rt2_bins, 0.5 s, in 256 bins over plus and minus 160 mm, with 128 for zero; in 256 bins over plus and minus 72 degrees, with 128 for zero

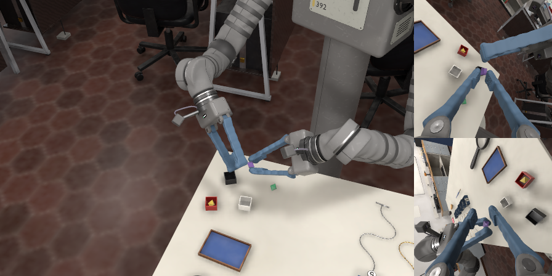R 589 77 138, 20 78 -59, 4 -61 -79, 28. L 545 103 117, 35 -73 -59, -58 -66 47, 12. Camera 1088 570 924, -46 -55 -70, -73 68 -6

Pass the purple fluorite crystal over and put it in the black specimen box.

0 111 138 119 127 127 130 198 128 128 128 128 128 128 254
